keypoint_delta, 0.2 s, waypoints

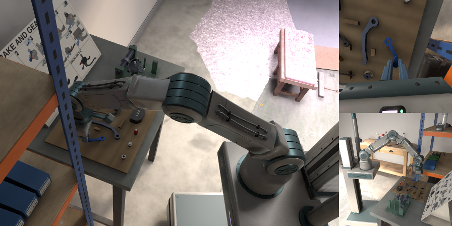R -156 951 563, 1 100 0, -9 1 -100, 14. Base. Camera 1861, 11 80 58, 99 -14 0

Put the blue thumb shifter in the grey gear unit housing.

R507497510497499486502499513
